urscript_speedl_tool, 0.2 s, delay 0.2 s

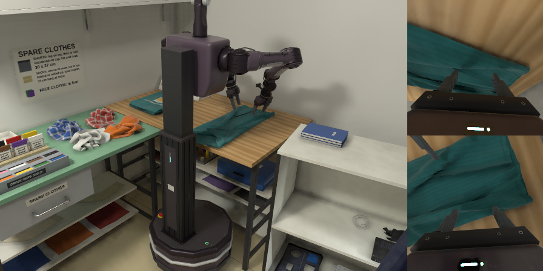R 367 793 2016, -19 94 28, 82 -1 58, 81. L 236 793 2125, 31 94 -14, 42 0 91, 79. Base. Camera 1661, 1 43 90, 100 -2 0

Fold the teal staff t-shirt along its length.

speedl(in_tool([-0.001, -0.006, 0.056, 0.00, 0.00, 0.00]), a=5) # right
rq_move(67) # right
speedl(in_tool([0.009, -0.007, 0.053, 0.00, 0.00, 0.00]), a=5) # left
rq_move(71) # left
set_base([0.000, 0.000, 0.00])
